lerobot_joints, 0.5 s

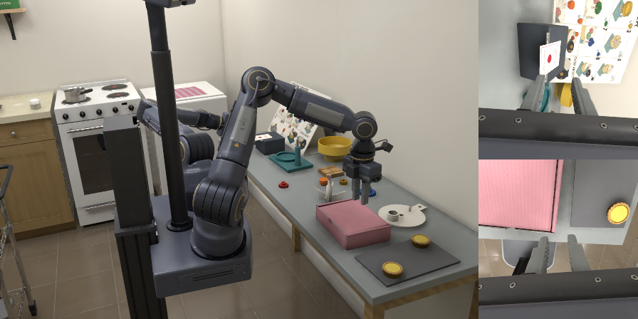R joints -56 58 -79 93 -141 -69 141, 488 -168 177, 0 -2 -100, 24 -97 2, 25. L joints 115 61 75 78 5 32 -1, 368 714 131, 92 8 -39, 39 3 92, 36. Torso joints 529. Base. Camera -111 -1188 786, 21 90 -38, 97 -25 -5
{"right_j1.pos": -55.6, "right_j2.pos": 58.2, "right_j3.pos": -79.0, "right_j4.pos": 92.5, "right_j5.pos": -140.8, "right_j6.pos": -69.1, "right_j7.pos": 140.7, "right_grip.pos": 23, "left_j1.pos": 115.2, "left_j2.pos": 60.5, "left_j3.pos": 75.4, "left_j4.pos": 78.1, "left_j5.pos": 4.8, "left_j6.pos": 32.0, "left_j7.pos": -1.2, "left_grip.pos": 32, "t1.pos": 528.6, "forward.pos": 0.0, "left.pos": 0.0, "turn_left.pos": 0.0}

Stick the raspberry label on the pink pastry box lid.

{"right_j1.pos": -55.6, "right_j2.pos": 58.2, "right_j3.pos": -78.9, "right_j4.pos": 92.6, "right_j5.pos": -140.8, "right_j6.pos": -69.0, "right_j7.pos": 140.6, "right_grip.pos": 23, "left_j1.pos": 110.4, "left_j2.pos": 64.7, "left_j3.pos": 73.0, "left_j4.pos": 74.0, "left_j5.pos": 3.7, "left_j6.pos": 30.9, "left_j7.pos": -3.1, "left_grip.pos": 32, "t1.pos": 528.6, "forward.pos": 0.0, "left.pos": 0.2, "turn_left.pos": 0.0}
